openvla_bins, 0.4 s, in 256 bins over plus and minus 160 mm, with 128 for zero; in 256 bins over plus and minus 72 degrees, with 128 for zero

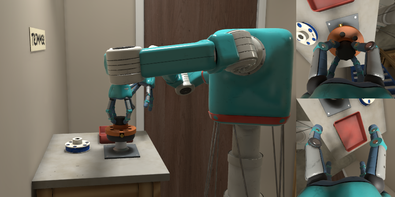R -46 15 1381, -39 92 -9, -52 -14 84, 126, tips 0 -73 123, 72 0 123, 0 72 123, -72 0 123. L -96 73 1190, 0 99 16, 75 -11 65, 41, tips 0 27 122, 27 0 122, 0 -27 123, -27 0 122. Base. Camera 388, 0 -99 -16

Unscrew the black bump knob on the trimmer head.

128 128 128 128 128 128 255 128 128 128 128 128 128 128 128 128 128 128 128 127 128 129 128 49 115 53 128 128 128 128 128 128 128 128 128 128 128 128 128 128 128
